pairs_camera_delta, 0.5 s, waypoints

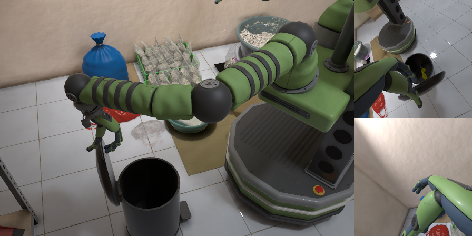R 152 -566 1515, -91 38 -13, -38 -71 60, 118, tips 15 -28 141, 23 110 144, 6 110 144. L -256 97 1085, -38 72 58, -88 -8 -47, 41, tips 15 -13 147, 23 -69 144, 6 -69 144. Camera 1463, 0 -70 -72

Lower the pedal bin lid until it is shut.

R: position x=+0 y=+0 z=+0 rotation rx=-0.1 ry=+0.0 rz=+0.0 | L: position x=+11 y=-1 z=+4 rotation rx=-0.1 ry=-0.2 rz=+0.0 grip=-1 thumb thumb_x=+0 thumb_y=+0 thumb_z=+0 index index_x=+0 index_y=+0 index_z=+0 middle middle_x=+0 middle_y=+0 middle_z=+0
